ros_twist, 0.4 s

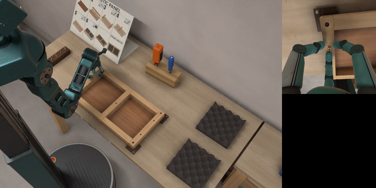R 348 229 62, 0 0 -100, -26 -97 0, 23, tips 0 -20 152, 17 10 152, -17 10 152. Base. Camera 101 -745 1351, 26 48 -84, 87 -48 0

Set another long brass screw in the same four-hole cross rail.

twist: {linear: {x: -0.016, y: 0.022, z: 0.056}, angular: {x: 0.11, y: -0.06, z: 0.03}}
gripper: {position: 0.023}
thumb: {thumb_x: 0.000, thumb_y: 0.000, thumb_z: 0.000}
index: {index_x: 0.000, index_y: 0.000, index_z: 0.000}
middle: {middle_x: 0.000, middle_y: 0.000, middle_z: 0.000}
cmd_vel: {linear: {x: 0.000, y: 0.000}, angular: {z: 0.000}}
